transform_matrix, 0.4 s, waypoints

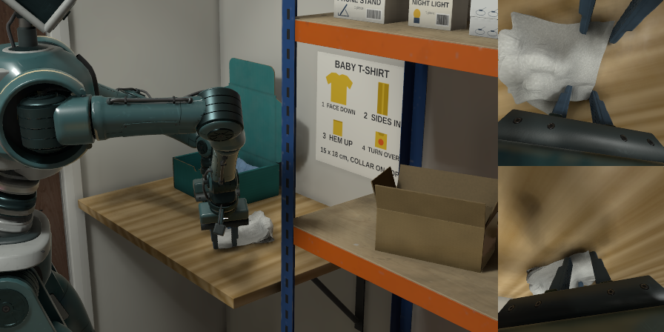R 434 27 18, 10 39 -91, -99 13 -6, 34. L 448 132 20, 5 -10 -99, -99 9 -6, 34. Base. Camera 53 -1578 754, 25 92 -31, 96 -27 -1
right matrix: -0.098 -0.990 0.104 0.434 -0.911 0.131 0.390 0.027 -0.400 -0.056 -0.915 0.018; gripper: 0.034
left matrix: -0.094 -0.994 0.050 0.448 -0.991 0.088 -0.100 0.132 0.095 -0.059 -0.994 0.020; gripper: 0.034
base: 0.000 0.000 0.000

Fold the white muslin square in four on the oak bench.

right matrix: -0.098 -0.990 0.106 0.435 -0.911 0.132 0.391 0.029 -0.401 -0.058 -0.914 0.015
left matrix: -0.094 -0.994 0.054 0.448 -0.991 0.088 -0.100 0.131 0.095 -0.063 -0.993 0.015
